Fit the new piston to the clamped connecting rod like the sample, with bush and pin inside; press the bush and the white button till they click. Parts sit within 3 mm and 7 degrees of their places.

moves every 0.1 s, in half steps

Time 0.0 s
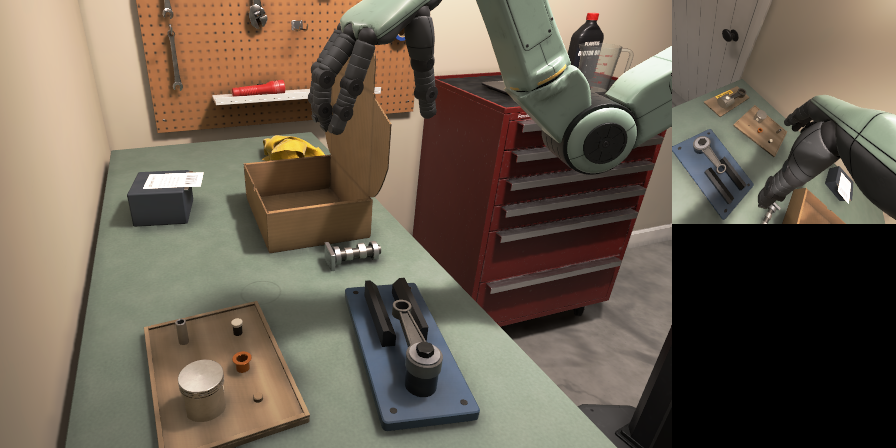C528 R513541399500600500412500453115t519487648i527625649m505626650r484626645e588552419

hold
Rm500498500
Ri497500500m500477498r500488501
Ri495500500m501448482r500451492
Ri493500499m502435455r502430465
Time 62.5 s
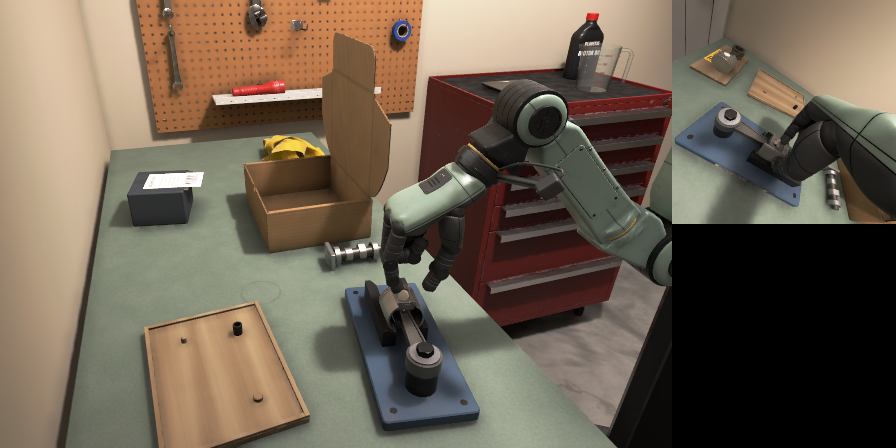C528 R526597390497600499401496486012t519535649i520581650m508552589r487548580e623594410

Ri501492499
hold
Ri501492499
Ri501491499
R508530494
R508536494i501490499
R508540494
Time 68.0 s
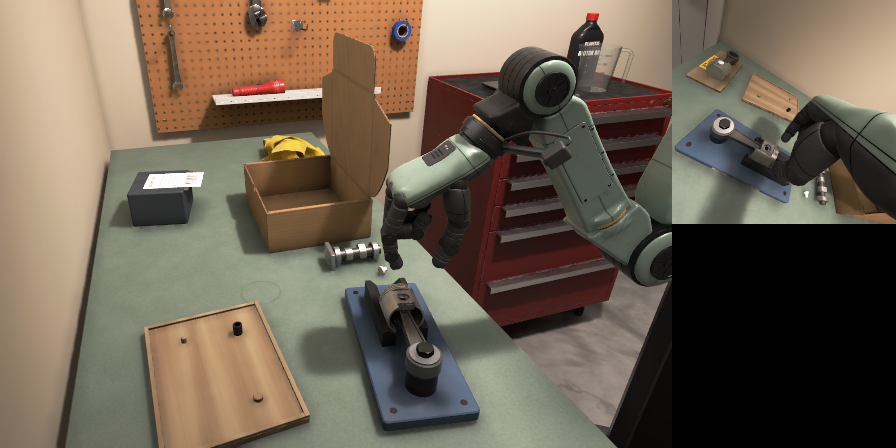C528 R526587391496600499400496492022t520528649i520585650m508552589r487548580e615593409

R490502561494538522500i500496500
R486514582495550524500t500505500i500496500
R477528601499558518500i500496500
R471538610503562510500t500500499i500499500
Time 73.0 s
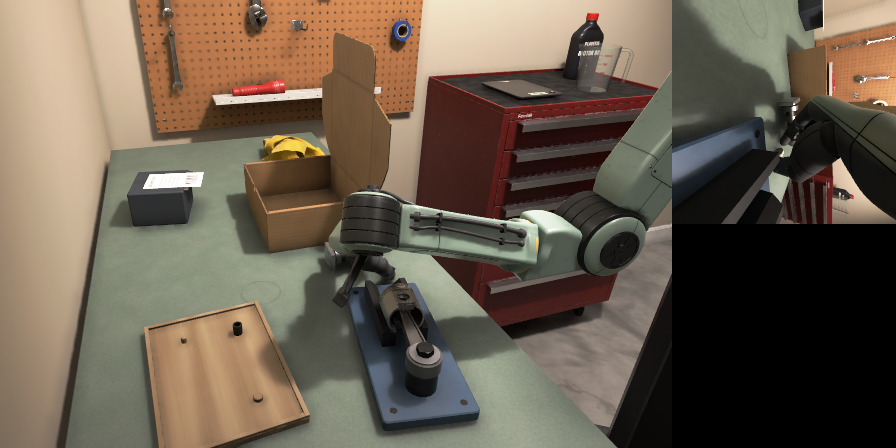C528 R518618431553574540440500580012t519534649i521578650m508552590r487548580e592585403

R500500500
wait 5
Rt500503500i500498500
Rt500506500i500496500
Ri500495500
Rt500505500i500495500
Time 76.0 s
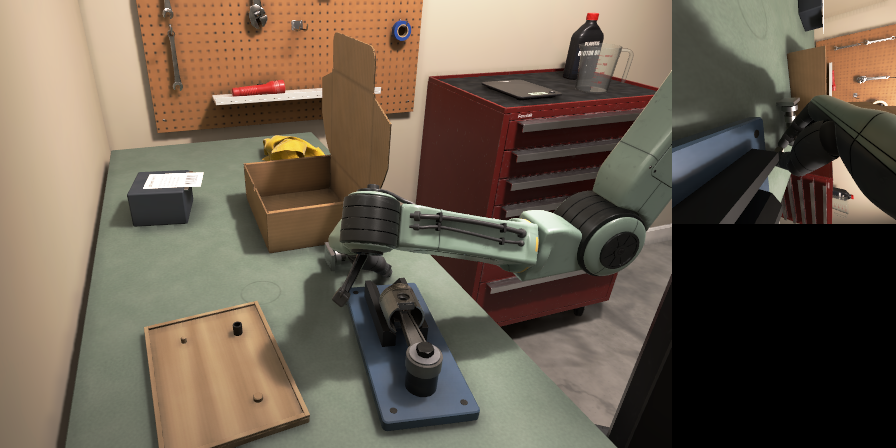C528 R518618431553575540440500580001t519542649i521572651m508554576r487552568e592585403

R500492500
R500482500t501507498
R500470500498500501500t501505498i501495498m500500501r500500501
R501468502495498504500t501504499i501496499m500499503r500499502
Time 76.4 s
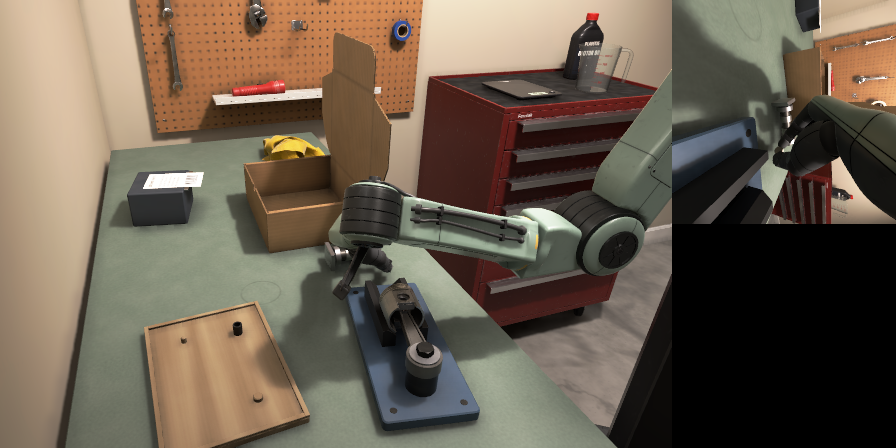C528 R518614430553575540440500580002t519542649i521572650m508554576r487552568e591584403

R501476502490494510500m500499505r500498503
R501488502483490515500r500498503
R501496502479488518500i500495499m500500503r500499503
R503498500477486522500t500506498i500494498
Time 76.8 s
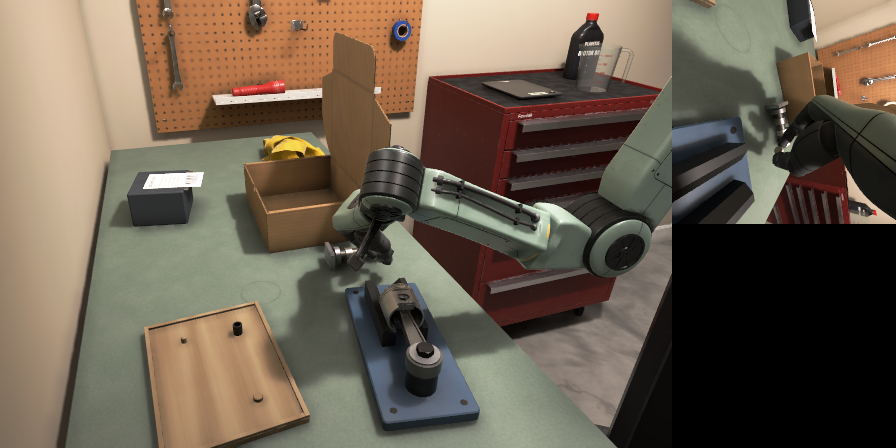C528 R518611430542584534434503575002t520542649i521572651m508553580r487550571e596587405

R503494498478484524500i501493498
R504490495479482525500t501507498m500500499r500501499
R504486492480480524500t501508498i501493498m500500497r500501498
R506482491482480523500i501492498r500501497
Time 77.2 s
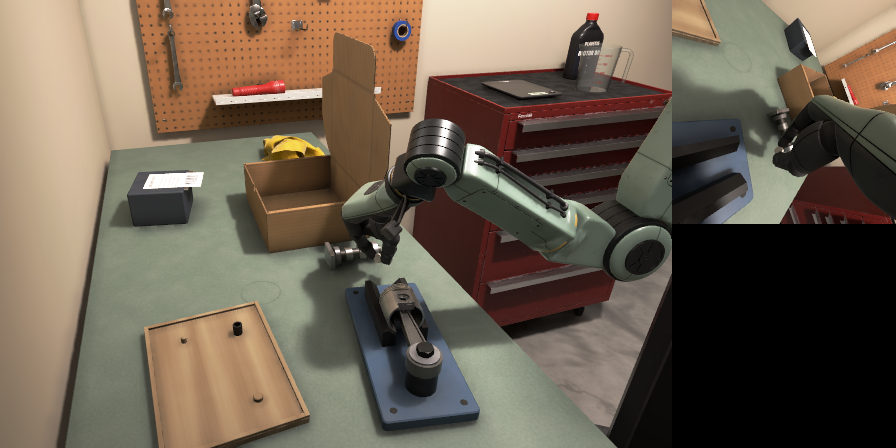C528 R517610429524594524425502566001t519542649i521572650m508553581r487550572e608591409

R509478489482480523500m500500497r500501497
R509476486482480523500m500501498
R509472481482478523500m500501498r500501498
R510470476482478523500
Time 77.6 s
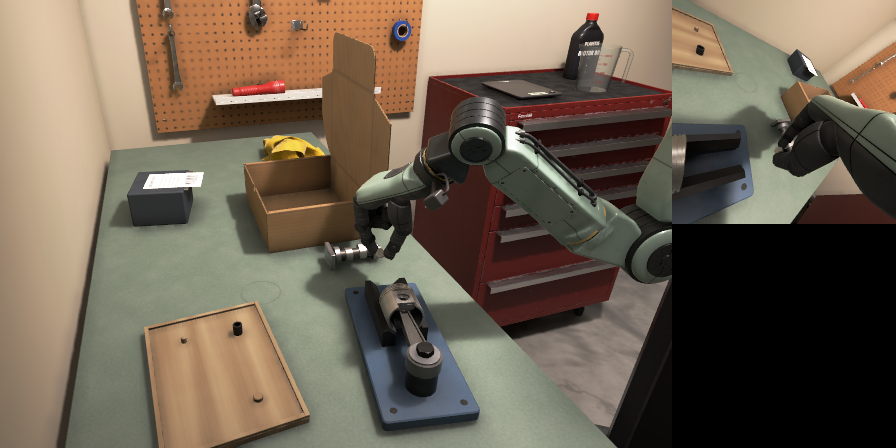C528 R518604425501599512414495551002t519542649i521571651m509554577r487552568e619594411

R510468470481478521500
R509466461480476517500
R507468455479476515500
R505472449476476515500
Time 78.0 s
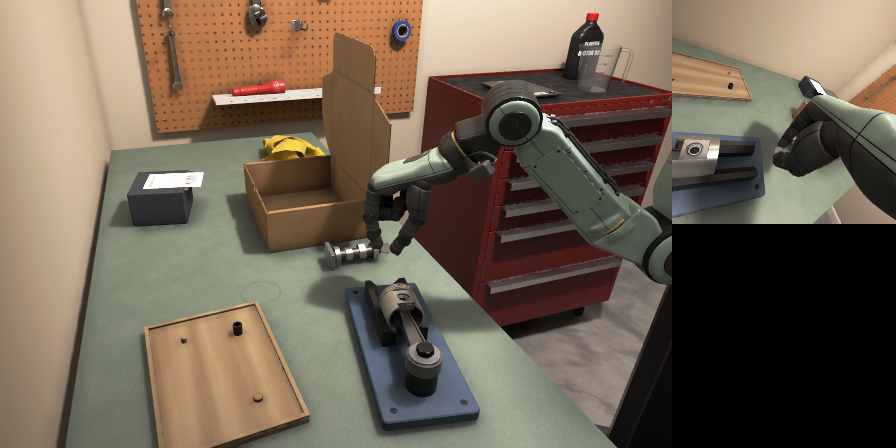C528 R520596416486599496408489537002t519542649i521571651m509554576r487552567e626595412

R506478446474476509500
R504482445474476504500
R501490447472476503500
R501496450472476498500
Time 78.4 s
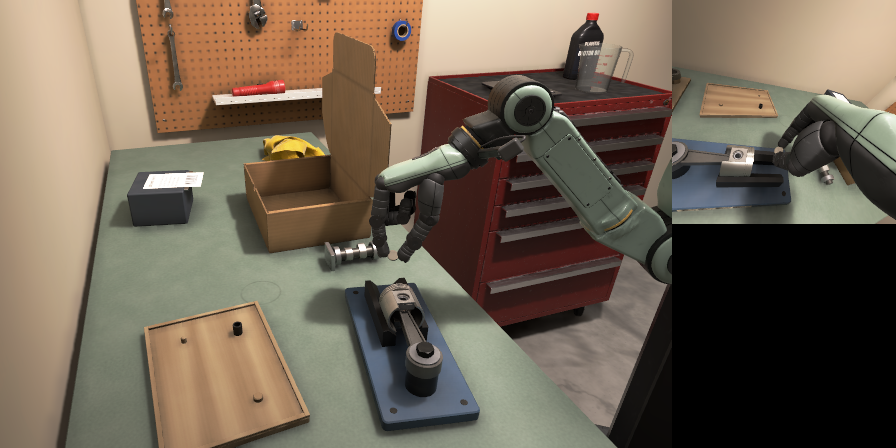C528 R521592404484596477403489523002t519542649i521571651m509554576r487552567e628595413

R500502456472476496500
R500504463471476494500
R500506470470478492500
R500506476470480492500i501494498
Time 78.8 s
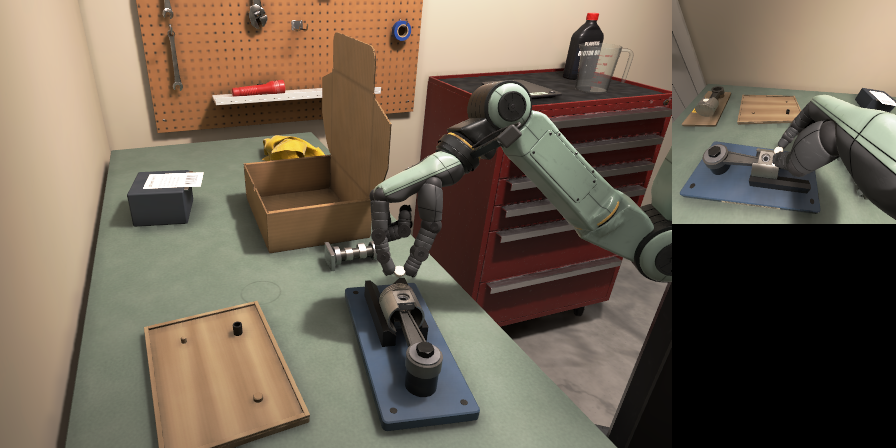C528 R521592394493589455400496507002t519542649i521571651m509554576r487552567e625594414

R499506481471480494500
R499506488469480495500t501506498i500495498m500499501r500499502
R499504496470484497500t501504499i500496499m500499503r500498503
R498504501475486496500t501505499m500499504r500498504
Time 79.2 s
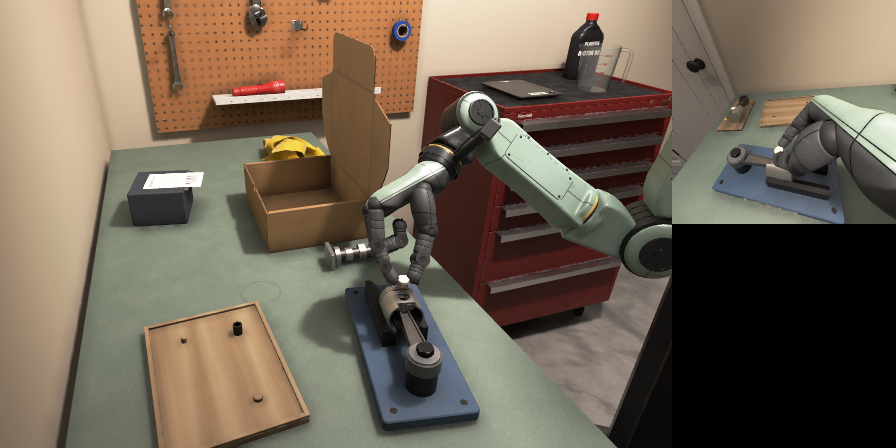C528 R522593390505576435400500492002t520542649i521572650m509554577r487551568e622594416

R500510503480490497500i501495499
R500514503486494498500t501506498i501494498r500500501
R501508502493498500500m499500500r500501499
R500502500t501504499i501496499r499500500
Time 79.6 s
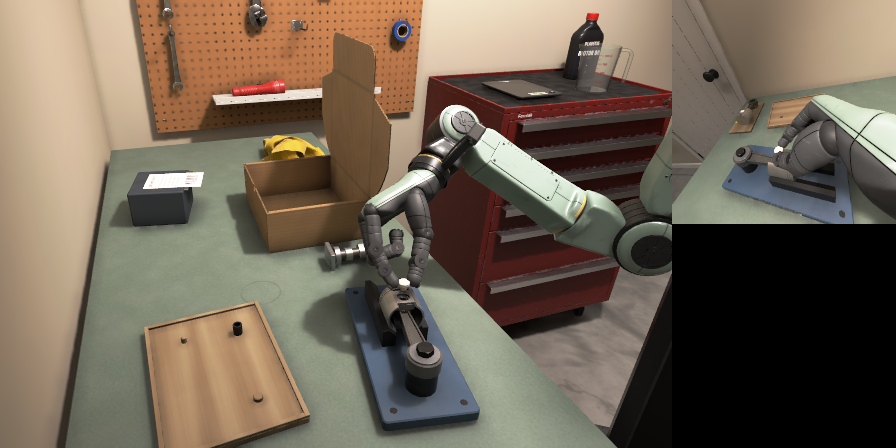C528 R522594390511567426401500485001t520542649i521572650m508553580r487550571e621594417

Rm500500501r500500501
Ri500496499
hold
hold
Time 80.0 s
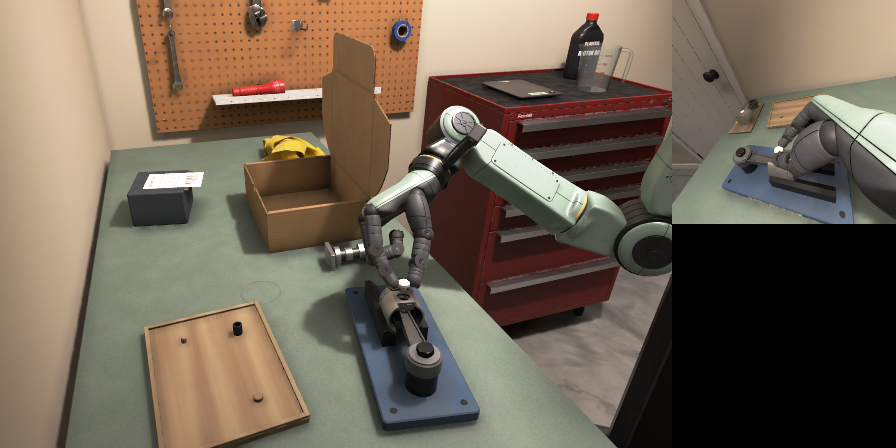C528 R522595390510567426401499485002t520542649i521572650m508553581r487550572e621594417

hold
hold
R499504498506500501500
R500508497507500502500
R500508497507500502500
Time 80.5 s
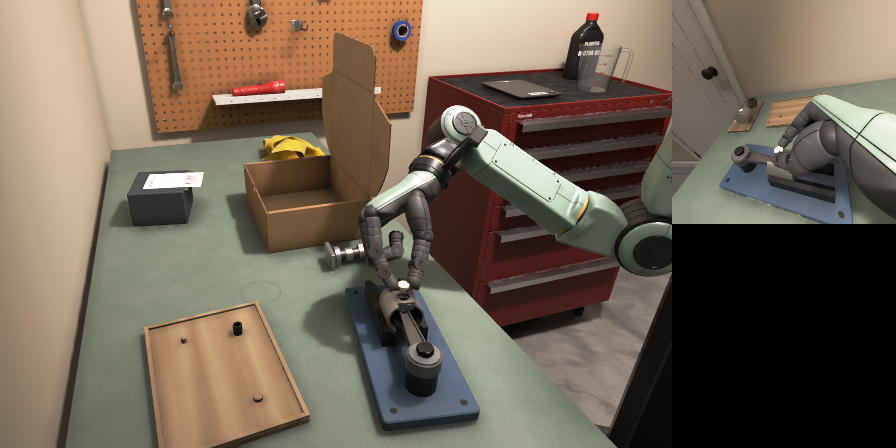C528 R521595389510569428401499485002t520542649i521572650m508553581r487550572e621594417

R500508500
R500506500
R500506500
R500506500
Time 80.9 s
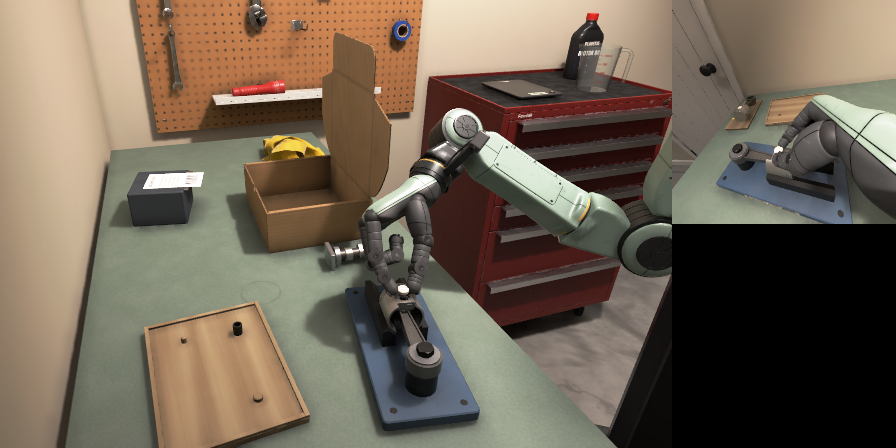C528 R522597389509570429401499486002t520542649i521572650m508553581r487550572e622594416

R500504500
R500504500
R500506500
R500506500t499506498m500500501r500499501
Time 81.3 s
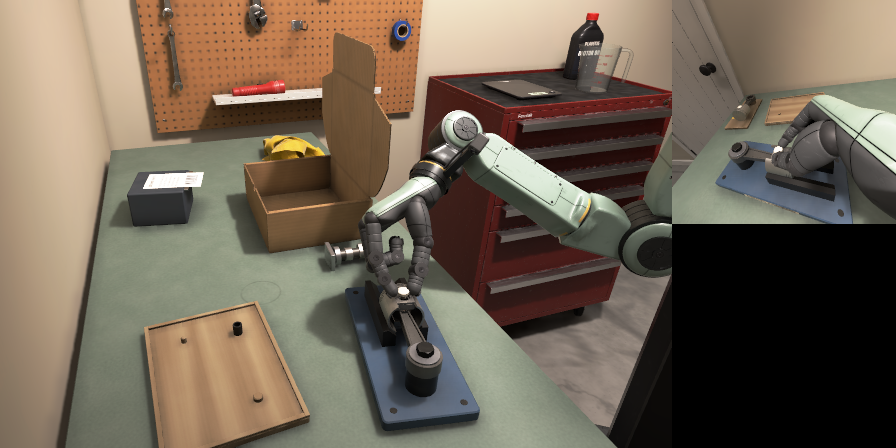C528 R522598389509570429401499485002t521541649i521572650m508553581r487550572e622594416

R500500500t499505498i501494498
Rt499506498i501493498m500500499r500500499
hold
hold
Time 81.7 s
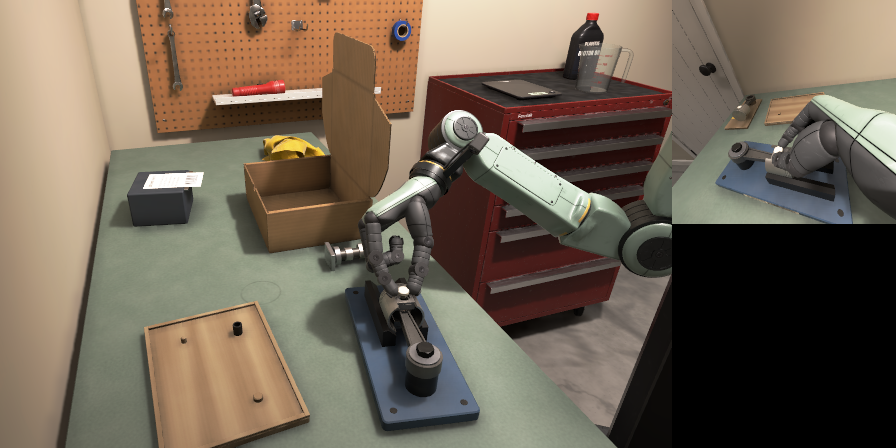C528 R522598389509570429401499486002t521541649i521572650m508553581r487550572e622594416

hold
hold
Ri501495499m500500499r500500499
Rt500502499i500498499
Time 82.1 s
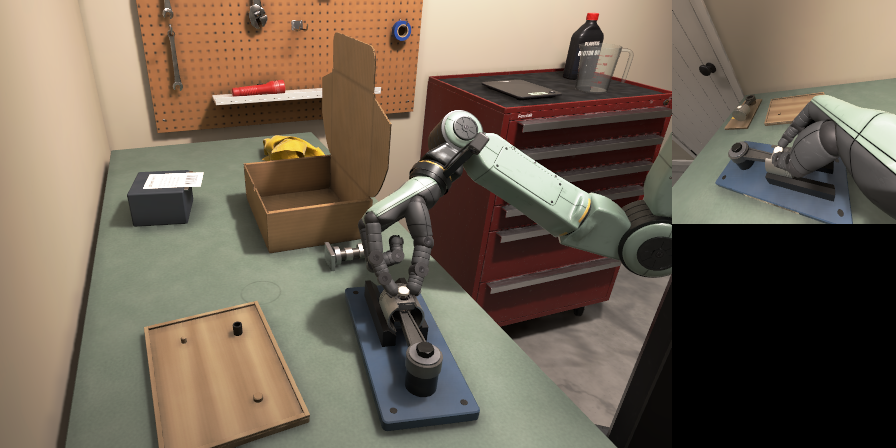C528 R522598389509570429401499486002t521541649i521571650m509553580r487550571e622594416

Rt500499500i500501500m500500501r500500501
Rm500500501r500500501
Rt500499500i500501500
R499500498t500499500i500501500
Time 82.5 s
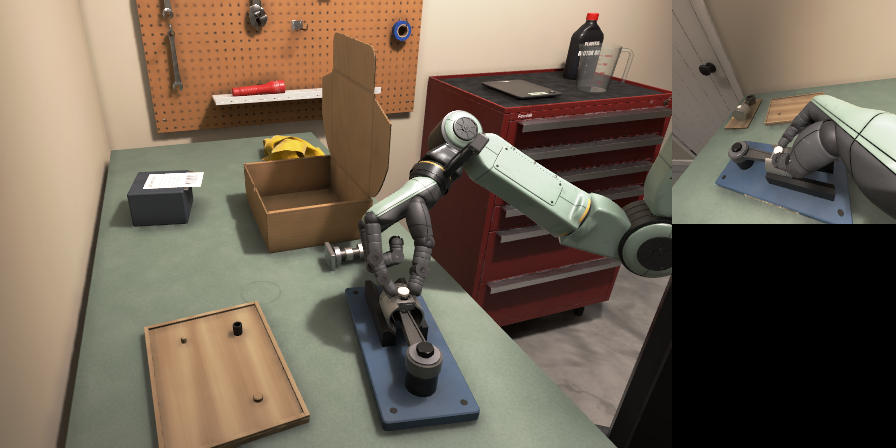C528 R522598389510570429401499486004t521540649i521573650m509553581r487550572e622594416

Rt500498500i500502500
Rt500494500i499505500m500500501r500500501
Rt499495500i499504500m500499504r500499504
Rm499499506r500499506
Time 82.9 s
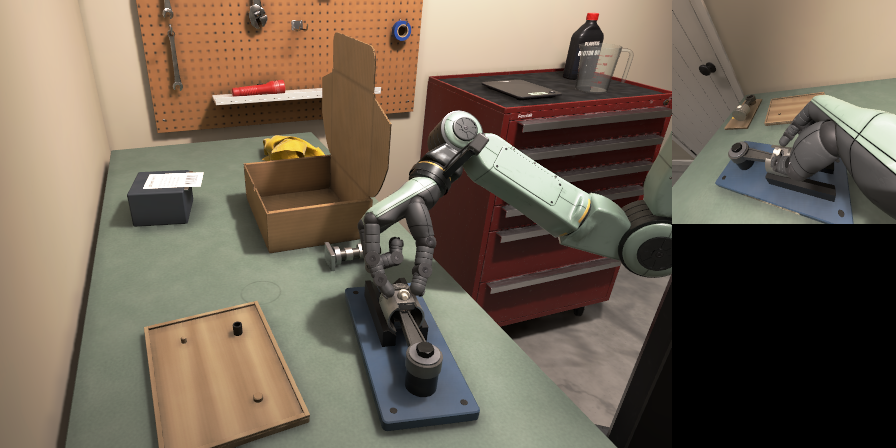C528 R521598389510570429401499485011t520535649i521577650m509553583r487549574e622594416

Rm499500506r500499506
Rm500499504
Rm500500503
Rr500500501
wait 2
Ri500501500
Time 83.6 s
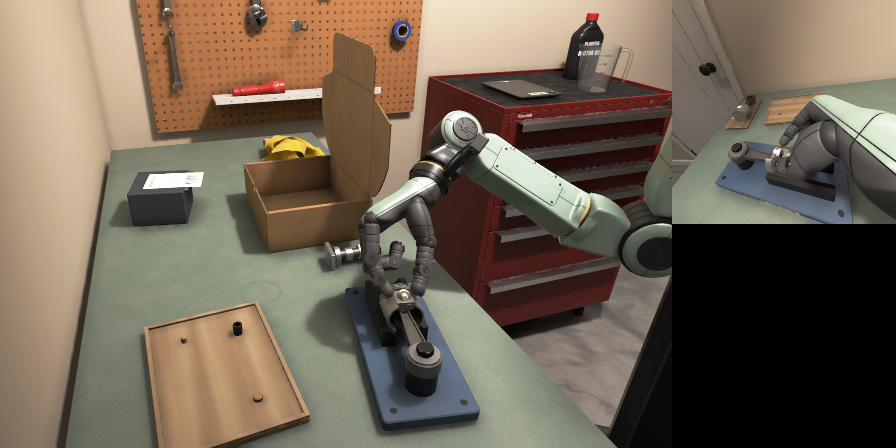C528 R521598389510570429401499486011t520534649i520578650m508552589r487549579e622594416

Rt499493502i499510502
Rt499478503i498526502
Rt500463501i499538500
Rt500461497i500536496
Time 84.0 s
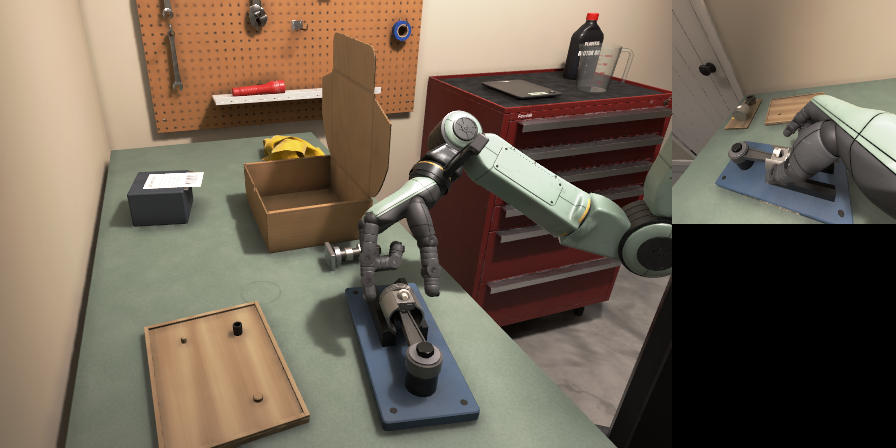C528 R521598389510570429401499486044t519514652i519603653m508552589r487549579e622594416

Rt501473496i501523496
hold
hold
hold
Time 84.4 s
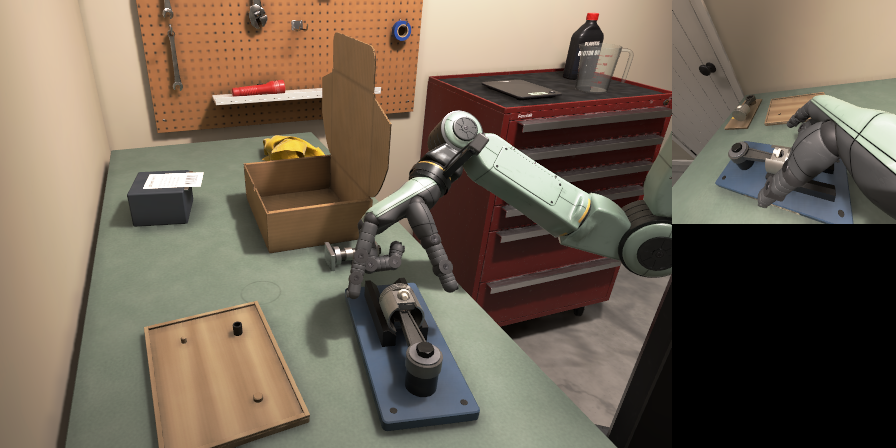C528 R521598389510570429401499486082t520487648i520625648m508552589r487549579e622594416

hold
Rt500502501i500491502
Rt500505501i500488502
Rt500509501i500486501
Rt500511501i500488500
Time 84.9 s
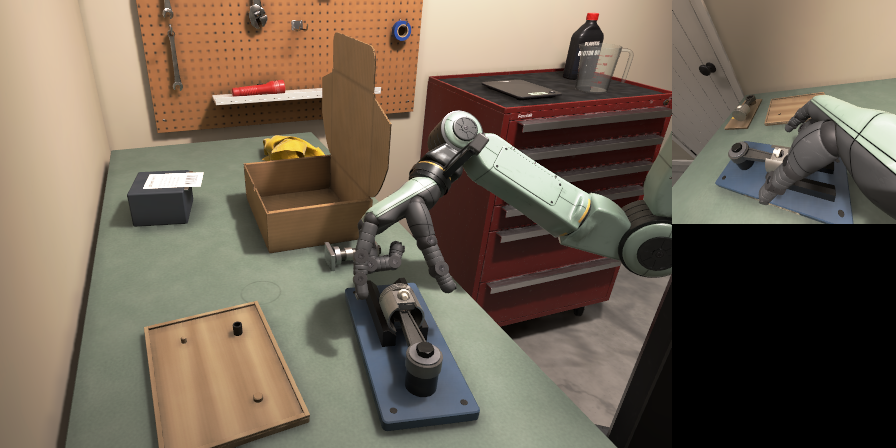C528 R521598389510570429401499486069t520493649i520611650m508552589r487549579e622594416

Rt500509500i500489500
Rt500507499i500490496
Rt500504499i500489490
Rt499507500i501490485
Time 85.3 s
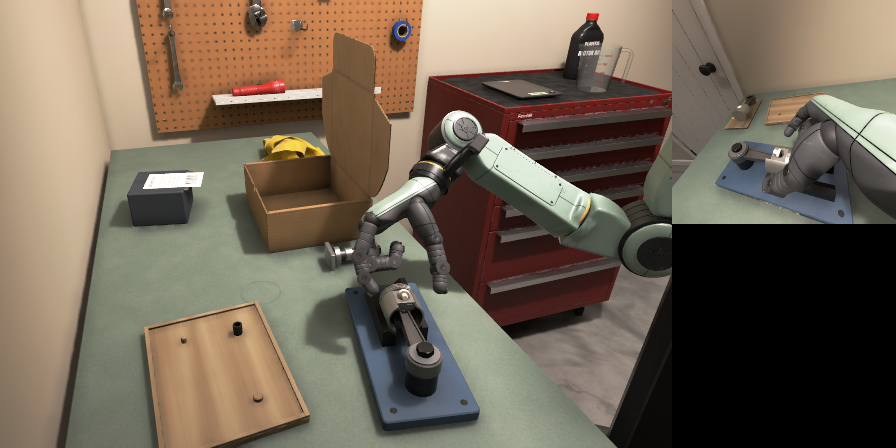C528 R521598389510570429401499486052t520503649i520596643m508552589r487549579e622594416

Rt500508499i502491484
Rt500510495i502491490
Rt501510489i502491495
Rt501510485i501492500
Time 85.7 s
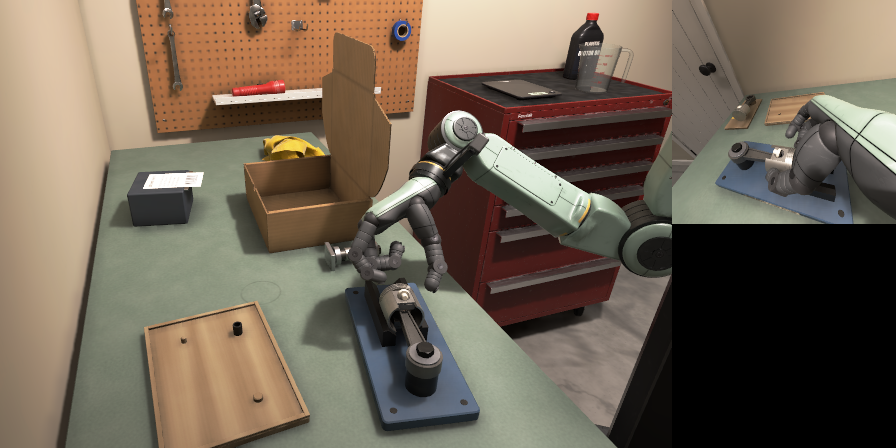C528 R521598389510570429401499486036t520514645i522586630m508552589r487549579e622594416

Rt502510484i501495500
Rt501510489
Rt501510495
Rt500501502i500499500
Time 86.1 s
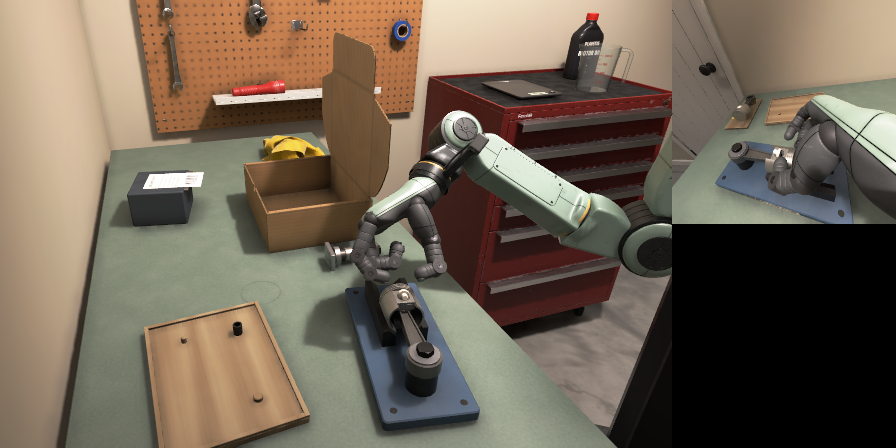C528 R521598389510570429401499486019t522528629i523581630m508552589r487549579e622594416

Rt499497503i500496499m500500498r500500499
Rt500500499i499500500m500500501r500500501
Rt501506497i500501500m500500501
Rt501505497i500499500m500500501r500499500
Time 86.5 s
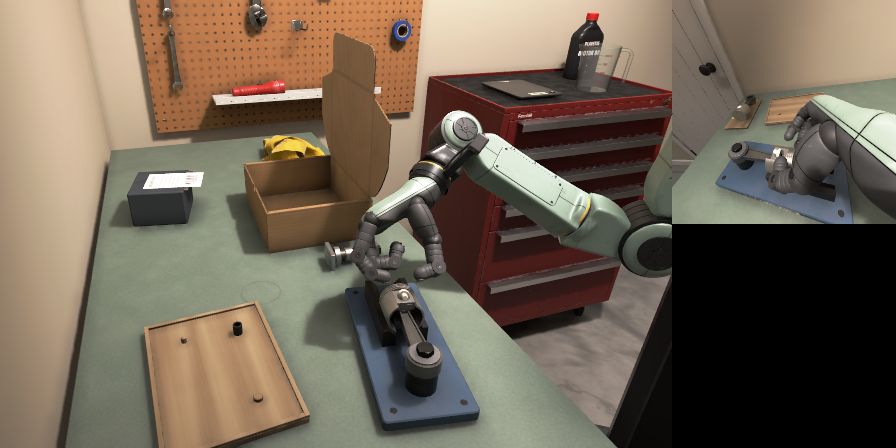C528 R521598389510570429401499486017t522530629i523580630m508552590r487549580e622594416

Rt500501499i500501500
R502500496497502500500t500502500
R501500492493506498500
R500500490492506499500r500501501
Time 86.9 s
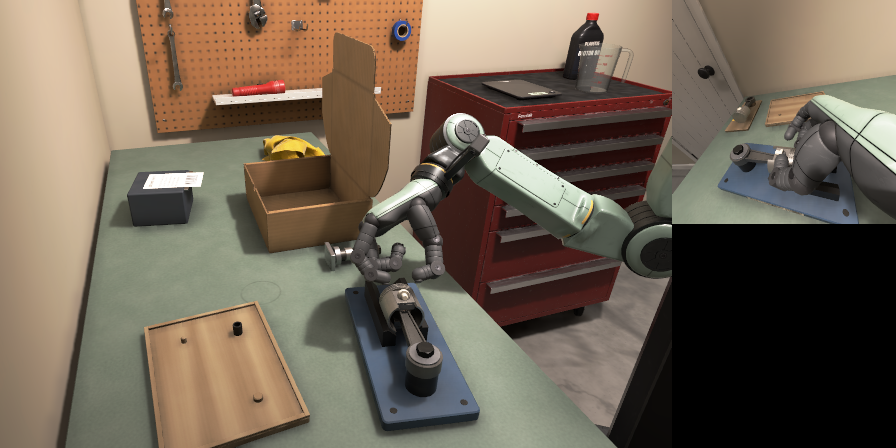C528 R521598388508568427401499488015t522532629i523581630m508552589r487548579e623594416

R501502492492506499500
R501502492493506498500
R501500492494504499500
R502500496497502500500
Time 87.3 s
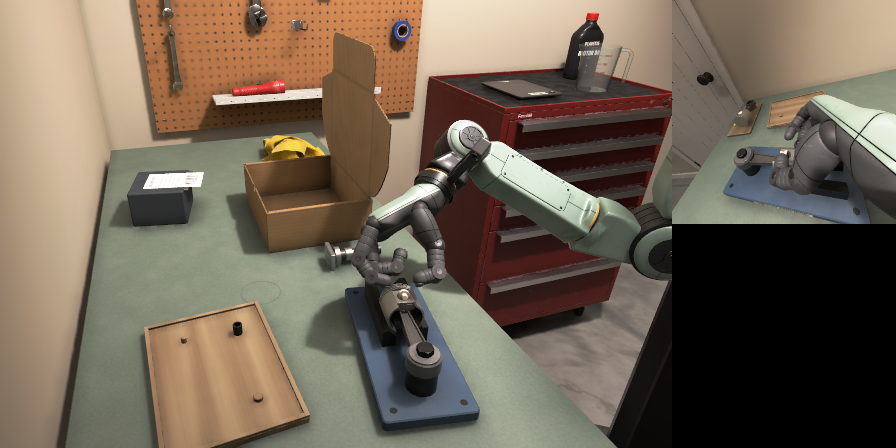C528 R522598386506564424400500491015t522532629i523581630m508552589r487549580e626594415

hold
hold
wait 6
R499508498500504500500
R499518498500508500500t500501500i500498500
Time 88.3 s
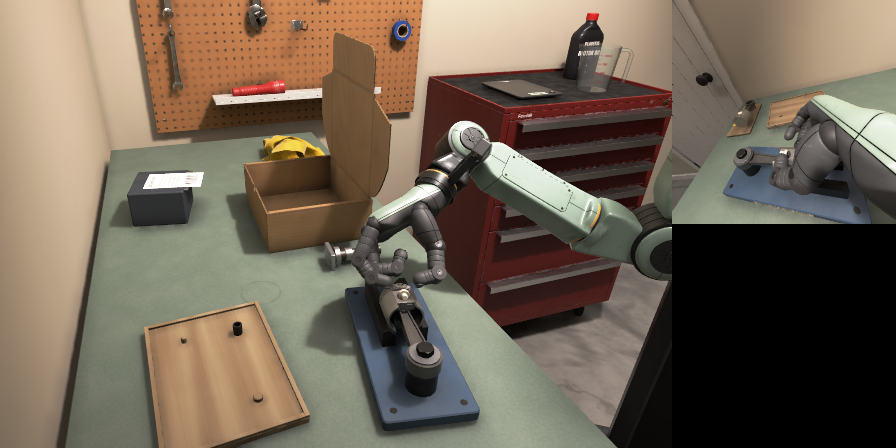C528 R522599386505564423400500493015t522532629i523581630m508552589r487549580e627595415

R499518498t500504500i501495500
R500512500501502502500
R500508500t500504500i501495500
Ri500495500
